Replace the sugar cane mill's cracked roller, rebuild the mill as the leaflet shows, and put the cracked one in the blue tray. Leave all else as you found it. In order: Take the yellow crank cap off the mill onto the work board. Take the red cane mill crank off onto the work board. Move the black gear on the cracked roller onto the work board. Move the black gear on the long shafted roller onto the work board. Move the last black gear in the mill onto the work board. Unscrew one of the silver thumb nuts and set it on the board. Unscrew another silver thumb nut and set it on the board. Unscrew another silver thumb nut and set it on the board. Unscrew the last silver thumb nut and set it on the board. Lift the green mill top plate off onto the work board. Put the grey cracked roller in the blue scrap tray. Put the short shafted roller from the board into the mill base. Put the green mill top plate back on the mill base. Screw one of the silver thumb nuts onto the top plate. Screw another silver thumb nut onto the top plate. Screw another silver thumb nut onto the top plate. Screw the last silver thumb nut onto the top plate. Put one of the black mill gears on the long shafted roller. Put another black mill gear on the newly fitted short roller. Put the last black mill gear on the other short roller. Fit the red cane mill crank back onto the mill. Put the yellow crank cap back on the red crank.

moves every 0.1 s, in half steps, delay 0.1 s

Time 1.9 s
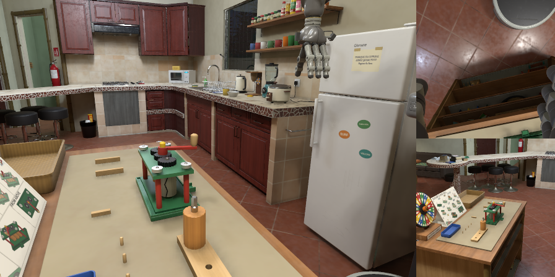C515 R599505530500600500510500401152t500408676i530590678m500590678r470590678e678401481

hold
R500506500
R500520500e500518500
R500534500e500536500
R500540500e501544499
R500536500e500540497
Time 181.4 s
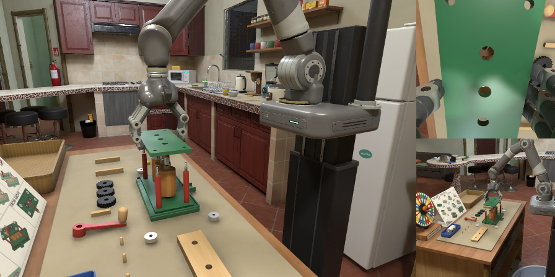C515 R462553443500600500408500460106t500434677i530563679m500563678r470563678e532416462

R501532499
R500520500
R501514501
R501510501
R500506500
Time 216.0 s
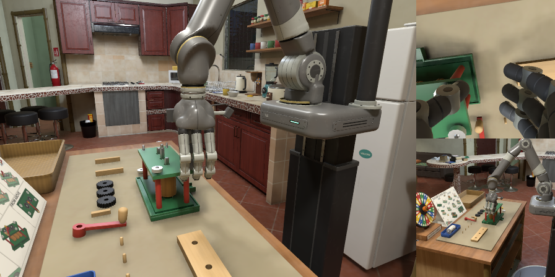C515 R488562409500600500523500403043t500466676i530532678m500533678r470532678e532418456

R462500522
R472502534t500497500
R485502541t500495501
R504500545t500493501
R520500542t500492502
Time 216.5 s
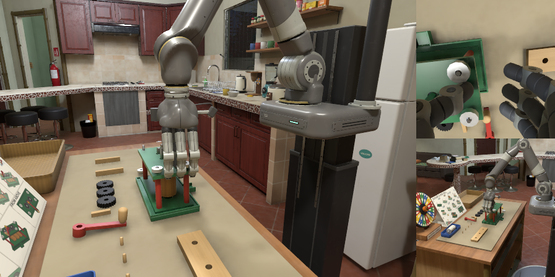C515 R479562413500600500524500403038t500471674i530532678m500533678r470532678e528419458

R534502533t500492502
R527502518
hold
Rt500501500
Rt500503499
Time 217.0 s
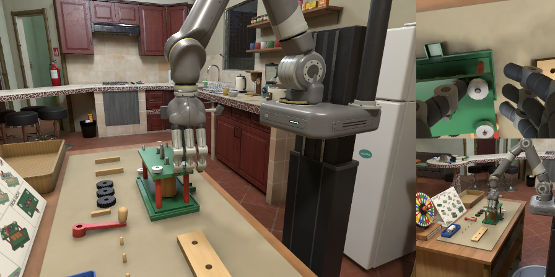C515 R483562420500600500524500403048t500462676i530532678m500533678r470532678e532417461

R503500500
R520500500
R537500497t500502500
R541498484t500502500
R531500468t500503500
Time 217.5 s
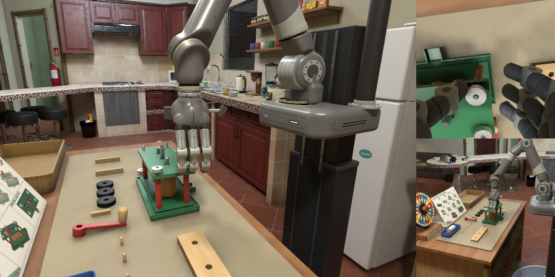C515 R487562420500600500524500403046t500464676i530532678m500533678r470532678e534416461

R513502457t500501500
R495500453
R478500459
R464500471
R459500491
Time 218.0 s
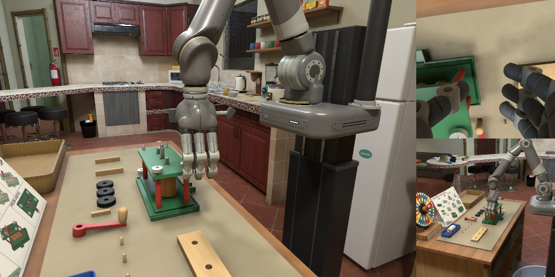C515 R489562409500600500523500403044t500466676i530532678m500533678r470532678e533417456

R456500511
R464500526
R472500534t500497500
R488502541t500495501
R504502545t500493501
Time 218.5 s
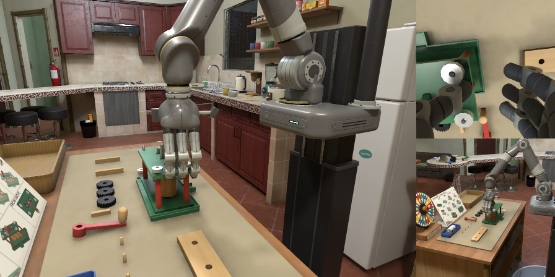C515 R479562411500600500524500403040t500470675i530532678m500533678r470532678e528419457

R522500541
R537500531t500494501
R543500513
R542500496
R536500482t500502500
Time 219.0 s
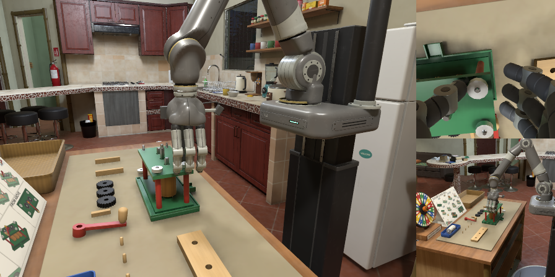C515 R485562420500600500524500403048t500462676i530532678m500533678r470532678e532416461

R526500470t500504500
R512502462t500505500
R496502458t500506499
R480500461t500506499
R464498471t500505499
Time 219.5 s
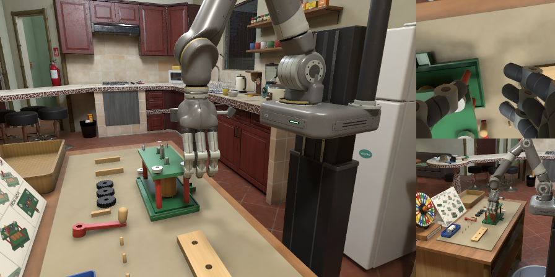C515 R491562412500600500523500403047t500463676i530532678m500533678r470532678e533417457

R455500489
R455502506
R464502520t500499500
R472500532t500497501
R485500541t500495501
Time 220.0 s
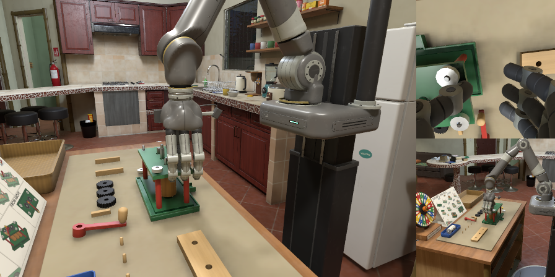C515 R481562410500600500524500403039t500471675i530532678m500533678r470532678e528420456

R502500547t500493502
R522500541t500491502
R537502531t500492502
R545502513t500495501
R544502498t500499500
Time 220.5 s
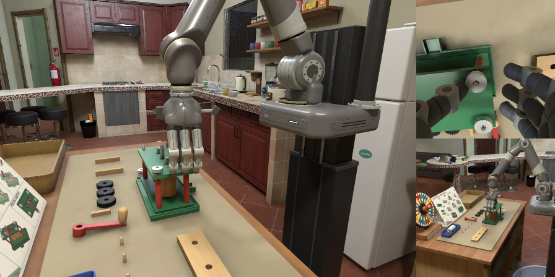C515 R482562420500600500524500403047t500463677i530532678m500533678r470532678e531417461

R536500482
R525500471t500502499
R511502463t500503499
R495502459t500504499
R480500461t500505499
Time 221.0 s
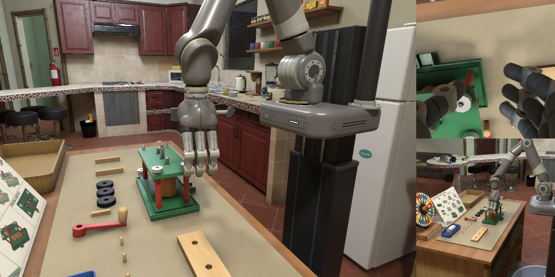C515 R491562415500600500523500403049t500460677i530532678m500533678r470532678e534416459

R463498469t500506499
R445498480t500509499
R431498488t500512498
R428498505t500512498
R438498526
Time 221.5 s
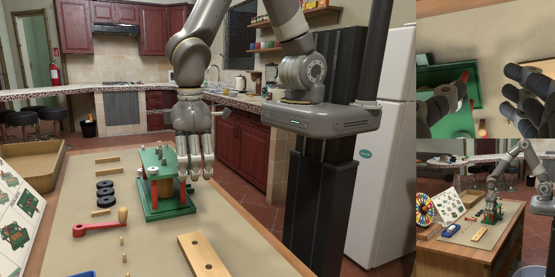C515 R487563410503600502519501402045t500465676i530532678m500533678r470532678e529419456

R454498539t500499500
R468496547t500490503
R489498543t500486504
R517504528t500489503
R521500512t500494501
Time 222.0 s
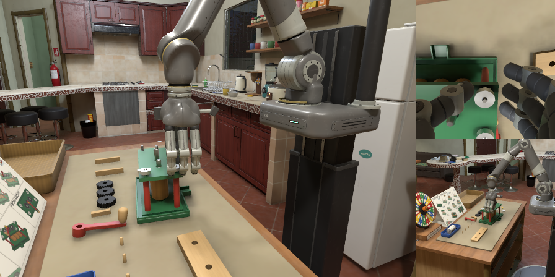C515 R480562419500600500522500403039t500471675i530532678m500533678r470532678e529418460

hold
Rt500499500
hold
R501496501
R501478501
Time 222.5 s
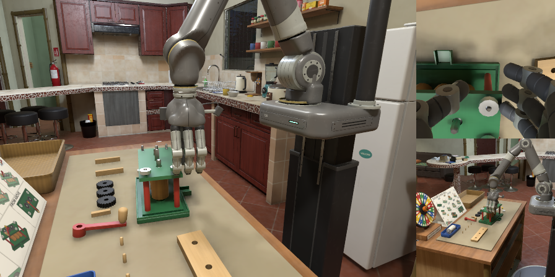C515 R483562420500600500523500403045t500465676i530532678m500533678r470532678e531417461

R499462504
R496456510
R496464516
R496480513
hold
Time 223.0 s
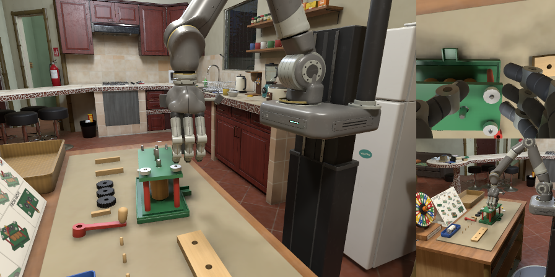C515 R483554422500600500524500403045t500465676i530532678m500533678r470532678e537414464

hold
hold
R500476500500504500500
R496458496500510500500
R477472475500516500500
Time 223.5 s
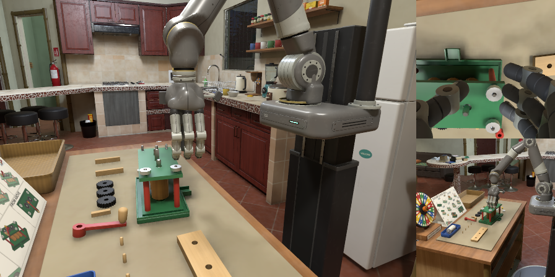C515 R482551423500600500522500403045t500465676i530532678m500533678r470532678e539413465

R460502458500518500500
R466526469501514499500
R489536489500510500500
R503522500
hold
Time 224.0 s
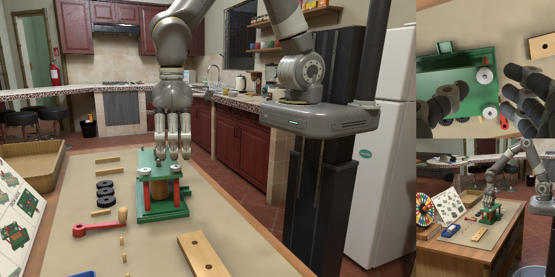C515 R476552416500600500509500400045t500465676i530532678m500533678r470532678e533416461

R500500500500500500500
hold
R500504503
R500522503
R499540501
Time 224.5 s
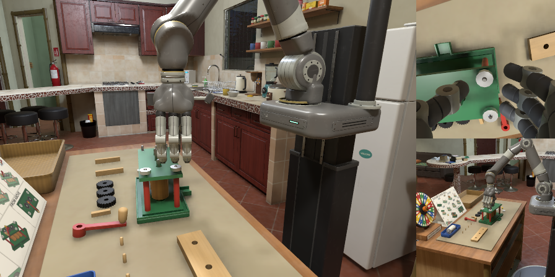C515 R476553417500600500509500400045t500465676i530532678m500533678r470532678e532416461

R499542501
R503534500
R521518490
R538504475
R538498464
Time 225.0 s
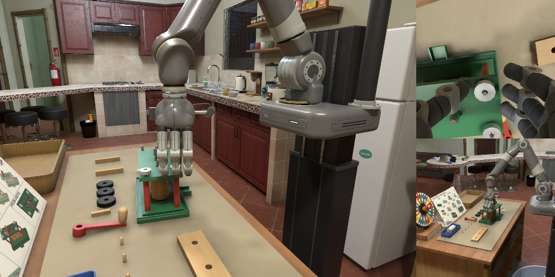C515 R478562416500600500509500400045t500465676i530532678m500533678r470532678e528419459

R526498459
R502500458
R484500459
R471500467
R459500477t500501500
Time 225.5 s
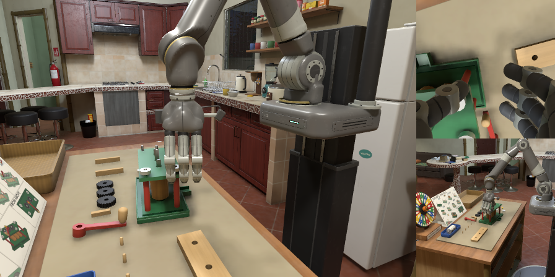C515 R483562406501600501508501400045t500464676i530532678m500533678r470532678e528420454

R449500495
R455500515
R465500527
R477500539t500496501
R492502545t500494501
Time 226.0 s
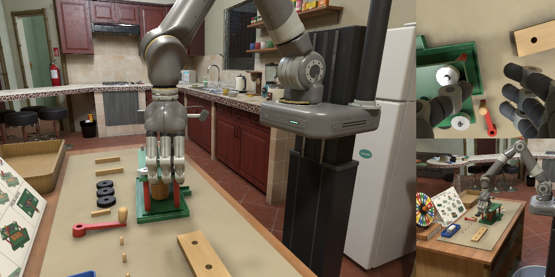C515 R473562404500600500509500400040t500469675i530532678m500533678r470532678e523423453

R509502545t500493501
R527500538t500493501
R536500526t500494501
R526502514
R509500506t500501500
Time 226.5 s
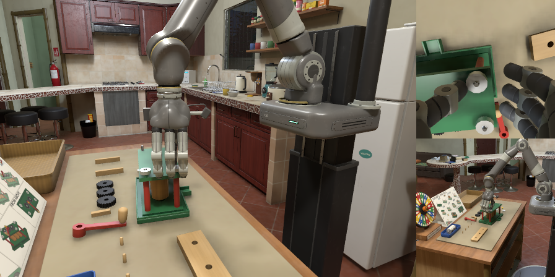C515 R475562414500600500509500400047t500463676i530532678m500533678r470532678e526420458

Rt500503500
hold
hold
R500500508
R499500516t500504499i500497500m500497500r500497500
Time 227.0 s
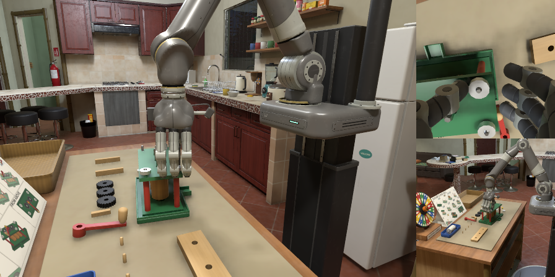C515 R476562414500600500509500400045t500464676i530532678m500533678r470532678e527420458

R499500513i500498500m500499500r500499500
R499500507t500507498i500497499m500497499r500497499
R499500504t500509498i500496499m500496499r500496499
Rt500501500i500499500m500500501r500499500
Rt500502500i500498500m500499500r500499500
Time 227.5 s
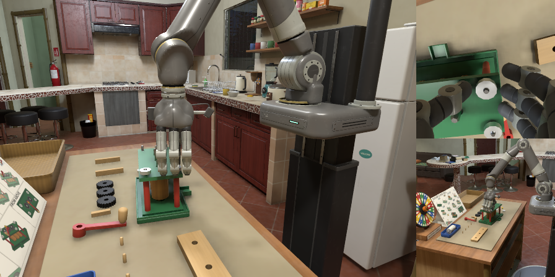C515 R476562417500600500509500400036t500470675i530529677m500530677r470529677e527420459

Rt500501501i500498501m500498501r500498501
Rt500503501i500491501m500489500r500490501
Ri500496501
Rt500504501i500495500m500495500r500495500
Rt500504500i500496499m500501499r500497499
